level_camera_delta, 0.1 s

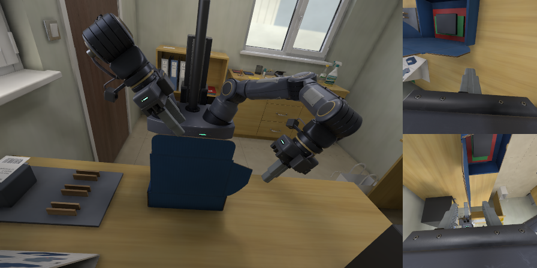R -26 232 409, 64 77 3, -3 -1 100, 50. L 230 358 386, -47 88 -1, 88 47 3, 0. Base. Camera 560, 7 53 85, 99 -12 0

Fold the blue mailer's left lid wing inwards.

R504505498 L497501501 B500500500
